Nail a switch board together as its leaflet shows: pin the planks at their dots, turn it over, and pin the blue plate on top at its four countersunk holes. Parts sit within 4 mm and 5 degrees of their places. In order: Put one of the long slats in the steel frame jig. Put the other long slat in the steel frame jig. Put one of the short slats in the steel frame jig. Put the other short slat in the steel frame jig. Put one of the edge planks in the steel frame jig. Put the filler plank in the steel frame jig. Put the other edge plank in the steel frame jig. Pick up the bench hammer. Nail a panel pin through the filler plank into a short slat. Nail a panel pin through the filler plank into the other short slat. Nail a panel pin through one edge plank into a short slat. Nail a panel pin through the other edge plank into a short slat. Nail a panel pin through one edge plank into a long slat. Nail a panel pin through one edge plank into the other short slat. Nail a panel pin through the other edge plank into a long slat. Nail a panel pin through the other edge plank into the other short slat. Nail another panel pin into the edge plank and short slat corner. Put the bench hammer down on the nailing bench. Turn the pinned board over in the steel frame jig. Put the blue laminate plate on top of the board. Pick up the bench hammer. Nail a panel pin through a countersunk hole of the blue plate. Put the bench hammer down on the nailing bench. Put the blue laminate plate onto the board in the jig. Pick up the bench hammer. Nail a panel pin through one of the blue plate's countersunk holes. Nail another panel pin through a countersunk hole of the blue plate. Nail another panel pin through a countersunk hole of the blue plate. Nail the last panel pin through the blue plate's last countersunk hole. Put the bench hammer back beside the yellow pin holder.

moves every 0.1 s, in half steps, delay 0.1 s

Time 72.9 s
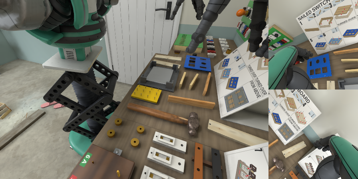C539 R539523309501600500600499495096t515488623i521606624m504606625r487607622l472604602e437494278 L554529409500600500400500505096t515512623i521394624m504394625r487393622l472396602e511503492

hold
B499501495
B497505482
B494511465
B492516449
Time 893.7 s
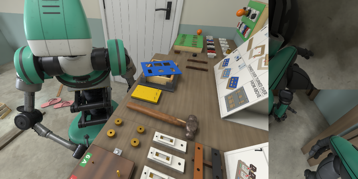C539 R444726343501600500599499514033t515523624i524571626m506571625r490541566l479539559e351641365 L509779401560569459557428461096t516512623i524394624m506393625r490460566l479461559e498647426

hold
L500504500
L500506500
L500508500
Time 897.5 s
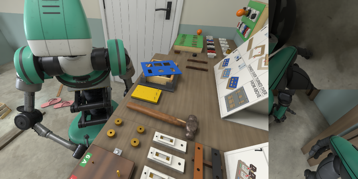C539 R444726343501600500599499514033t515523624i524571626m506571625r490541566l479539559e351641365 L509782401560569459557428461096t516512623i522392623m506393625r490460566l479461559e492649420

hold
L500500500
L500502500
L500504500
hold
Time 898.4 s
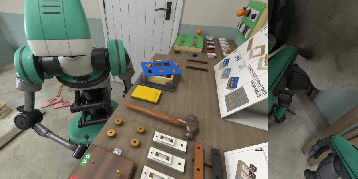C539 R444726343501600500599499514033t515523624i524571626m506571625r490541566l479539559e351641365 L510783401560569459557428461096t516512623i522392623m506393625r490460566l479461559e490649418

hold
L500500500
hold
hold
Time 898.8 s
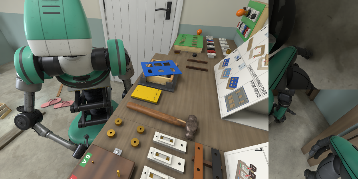C539 R444726343501600500599499514033t515523624i524571626m506571625r490541566l479539559e351641365 L510783401560569459557428461096t516512623i522392623m506393625r490460566l479461559e489649417

hold
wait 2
L501498498
hold
hold
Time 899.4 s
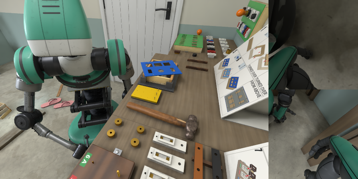C539 R444726343501600500599499514033t515523624i524571626m506571625r490541566l479539559e351641365 L510783400560569459557428461096t516512623i522392623m506393625r490460566l479461559e489649417

L500500500
hold
hold
hold
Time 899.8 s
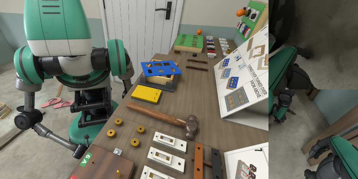C539 R444726343501600500599499514033t515523624i524571626m506571625r490541566l479539559e351641365 L510783401560569459557428461096t516512623i522392623m506393625r490460566l479461559e490649417

Li499502501
hold
hold
hold
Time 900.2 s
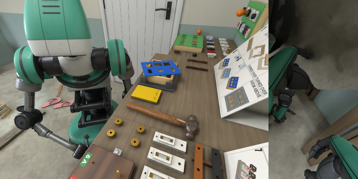C539 R444726343501600500599499514033t515523624i524571626m506571625r490541566l479539559e351641365 L510783401560569459557428461096t516512623i521394624m506393625r490460566l479461559e490649417

hold
hold
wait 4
L500498500
L500496500
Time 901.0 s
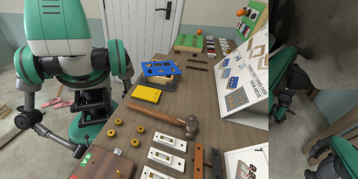C539 R444726343501600500599499514033t515523624i524571626m506571625r490541566l479539559e351641365 L510783401560569459557428461096t516512623i521394624m506393625r490460566l479461559e490649417

L500496500
L499496502
L499496502
hold
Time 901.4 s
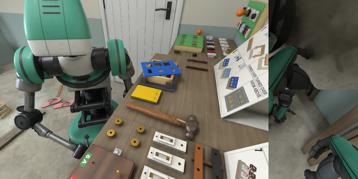C539 R444726343501600500599499514033t515523624i524571626m506571625r490541566l479539559e351641365 L510783400560569459557428461096t516512623i521394624m506393625r490460566l479461559e491649419

hold
hold
hold
hold
L499498497
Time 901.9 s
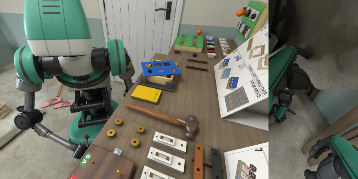C539 R444726343501600500599499514033t515523624i524571626m506571625r490541566l479539559e351641365 L510782401560569459557428461096t516512623i521394624m506393625r490460566l479461559e492649420

hold
hold
hold
hold
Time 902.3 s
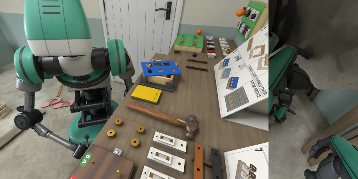C539 R444726343501600500599499514033t515523624i524571626m506571625r490541566l479539559e351641365 L509782400560569459557428461096t516512623i521394624m506393625r490460566l479461559e492649420

hold
L500498500i503500500
L498494499
L498492499
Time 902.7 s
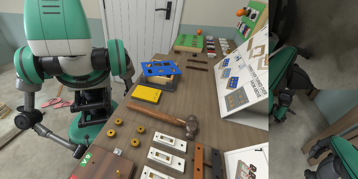C539 R444726343501600500599499514033t515523624i524571626m506571625r490541566l479539559e351641365 L509782400560569459557428461096t516512623i522394624m506393625r490460566l479461559e493648420

L501492498i501500500
L502494496
L506496496
L506498496
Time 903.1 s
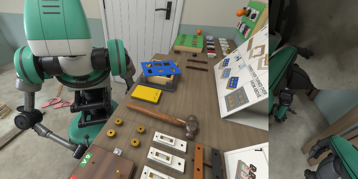C539 R444726343501600500599499514033t515523624i524571626m506571625r490541566l479539559e351641365 L509781400560569459557428461096t516512623i524394624m506393625r490460566l479461559e495648423

L507498494
hold
hold
hold
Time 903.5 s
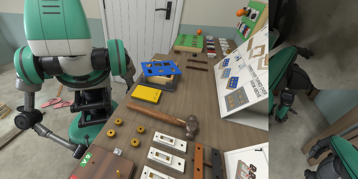C539 R444726343501600500599499514033t515523624i524571626m506571625r490541566l479539559e351641365 L511781399560569459557428461096t516512623i524394624m506393625r490460566l479461559e496647422

L499500502
hold
L501500503
hold
L500502500
L500504500
hold
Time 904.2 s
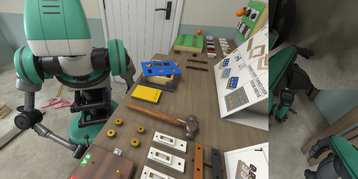C539 R444726343501600500599499514033t515523624i524571626m506571625r490541566l479539559e351641365 L511781399560569459557428461096t516512623i524394624m506393625r490460566l479461559e496648422

hold
hold
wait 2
L501498503
hold
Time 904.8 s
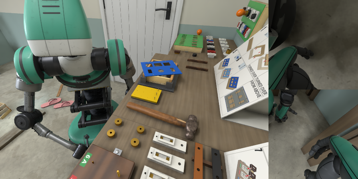C539 R444726343501600500599499514033t515523624i524571626m506571625r490541566l479539559e351641365 L511781399560569459557428461096t516512623i524394624m506393625r490460566l479461559e495648421

hold
hold
L500502500
L498506499
L498506499
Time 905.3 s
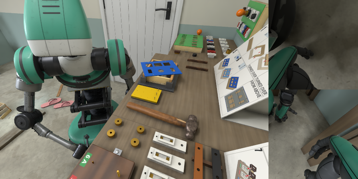C539 R444726343501600500599499514033t515523624i524571626m506571625r490541566l479539559e351641365 L511781400560569459557428461096t516512623i524394624m506393625r490460566l479461559e495648422

L498506499
L501506498
L501506498
L501506498
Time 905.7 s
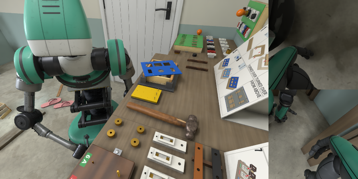C539 R444726343501600500599499514033t515523624i524571626m506571625r490541566l479539559e351641365 L511783400560569459557428461096t516512623i524394624m506393625r490460566l479461559e492649418

L500506500
hold
hold
hold
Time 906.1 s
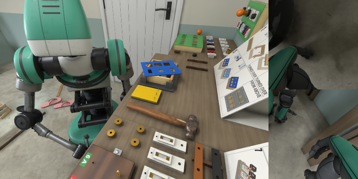C539 R444726343501600500599499514033t515523624i524571626m506571625r490541566l479539559e351641365 L511784399560569459557428461096t516512623i524394624m506393625r490460566l479461559e487650413

hold
L499500502i497501500
hold
hold
Li499502501
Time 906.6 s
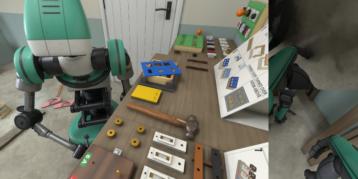C539 R444726343501600500599499514033t515523624i524571626m506571625r490541566l479539559e351641365 L511784400560569459557428461096t516512623i521395624m506393625r490460566l479461559e486650413

hold
Li500501500
Li500498499
hold
